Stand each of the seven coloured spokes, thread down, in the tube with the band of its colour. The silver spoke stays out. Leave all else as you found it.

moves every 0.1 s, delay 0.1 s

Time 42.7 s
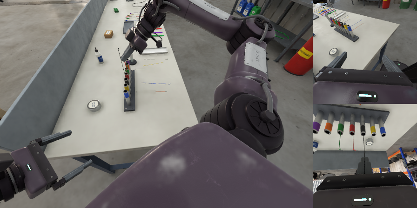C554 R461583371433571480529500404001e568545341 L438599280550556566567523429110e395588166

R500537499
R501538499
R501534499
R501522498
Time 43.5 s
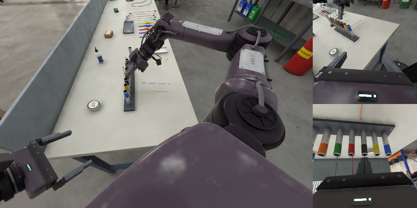C554 R461604371433571480529500404001e570551340 L438599280550556566567523429110e395588166

hold
R500499499500500500515
hold
hold
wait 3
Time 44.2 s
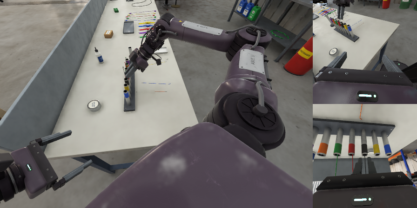C554 R461604371433571480529500404016e570551340 L438599280550556566567523429110e395588166

hold
hold
R505495501505498500506
R510492503510496499500
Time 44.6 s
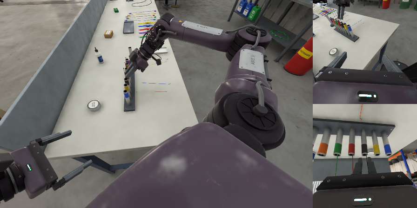C554 R461604371433571480530501404016e570551340 L438599280550556566567523429110e395588166

R512492504513494499500
R511494506516493498500
R510495508517492497500
R510497509517491496500
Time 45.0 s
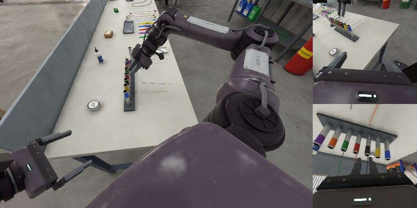C554 R466601374436576490539521410022e573550338 L438599280550556566567523429110e395588166

R509498511516491496500
R509498511516491495500
R510499512516491495500e497495500
R509500514515491494500e497494502
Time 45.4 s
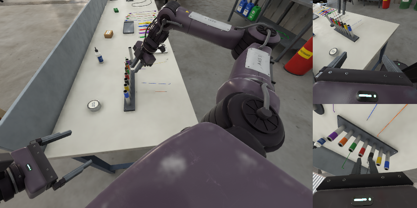C554 R470601379442582501553538424022e573549338 L438599280550556566567523429110e395588166

R510501515514490493500e495494503
R509502516514489493500e493497504
R508503517514489493500e492498504
R509505517513489492500e492497504
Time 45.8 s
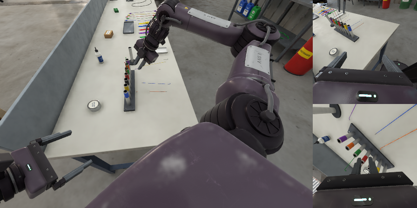C554 R474602387450586511568547443022e572547339 L438599280550556566567523429110e395588166

R509504519513489492500e491496504
R509505519512488492500
R508507519511488491500
R508508520511488491500
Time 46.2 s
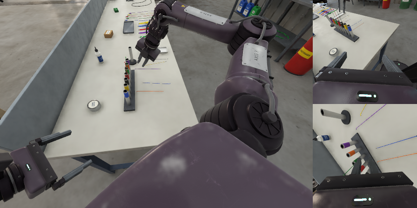C554 R478604396458589519582546466022e569545340 L438599280550556566567523429110e395588166

R507508520510486491500
R507508520510486491500
R507509520509486492500
R507510519508485492500
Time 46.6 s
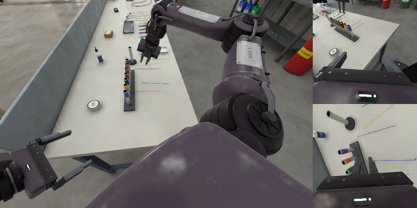C554 R482608405466591524593537491022e564544342 L438599280550556566567523429110e395588166

R506510519508485492500
R505510519507485492500
R505510518506484492500
R505511516506484492500
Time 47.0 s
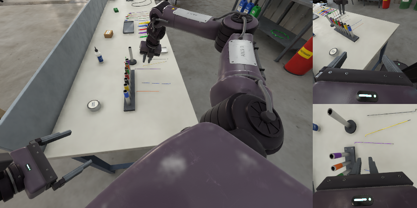C554 R484614414472592526595524517022e558543344 L438599280550556566567523429110e395588166

R504511515506484493500
R504511515505483493500
R504510514504483494500
R503511512503482494500
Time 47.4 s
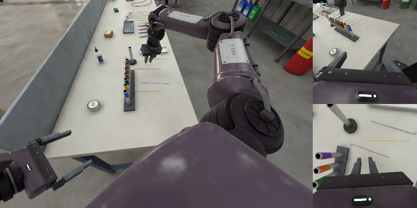C554 R486619422475593527590512543022e551543346 L438599280550556566567523429110e395588166

R502511510503482495500
R501510509503482496500
R502511508502482496500
R501510507502482497500
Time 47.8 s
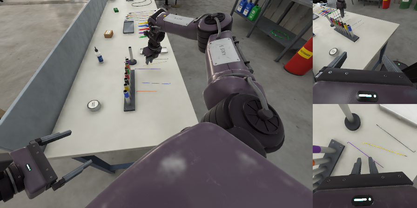C554 R487625428475594522572503569022e542545348 L438599280550556566567523429110e395588166

R501510504501481497500
R501510503501482498500
R500508502500485499500
R500506500500488499500
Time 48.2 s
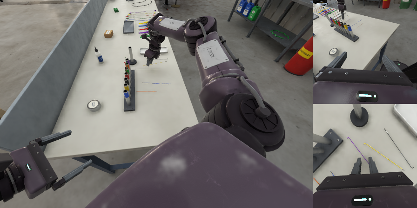C554 R488630430473595517553500585022e535547348 L438599280550556566567523429110e395588166

R500503498500491500500
R501502498500495500500
hold
R500499498500499500500
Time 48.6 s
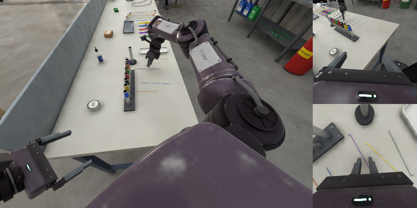C554 R487632430472595513543500590022e530549348 L438599280550556566567523429110e395588166

hold
hold
hold
hold
R501499497
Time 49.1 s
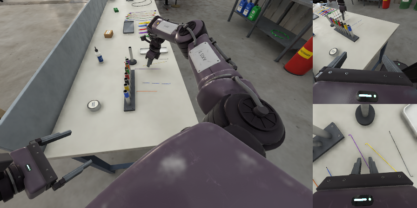C554 R487632430472595513542500591022e529549348 L438599280550556566567523429110e395588166

R501499496
hold
hold
hold
